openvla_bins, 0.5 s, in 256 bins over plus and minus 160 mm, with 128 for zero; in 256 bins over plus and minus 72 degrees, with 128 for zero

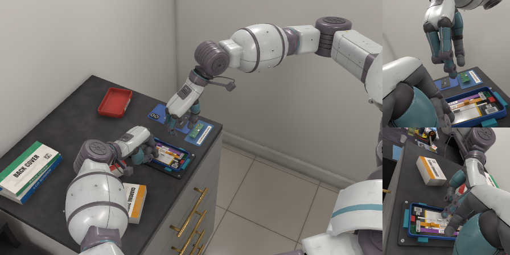R -30 4 1273, -4 67 74, -82 40 -41, 26, tips 21 24 153, 22 88 155, 8 54 93. L -119 84 1265, 40 44 81, -34 89 -32, 0, tips 29 -54 100, 26 -57 153, 9 -54 93. Base. Camera 1911, 0 -68 -73

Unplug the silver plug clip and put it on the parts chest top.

126 161 93 128 105 101 8 128 138 128 129 120 128 128 128 128 128 128 128 128 128 128 0 128 128 128 128 126 129 128 128 128 128 128 128
